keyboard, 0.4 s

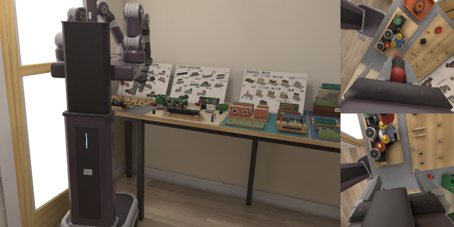R -211 394 2014, -28 95 12, 37 0 93, 94. L -318 311 2064, -1 100 -1, -7 1 100, 30. Base. Camera 507, 1 26 97, 100 -3 0

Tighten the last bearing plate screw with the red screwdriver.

L> s1 e31 x9
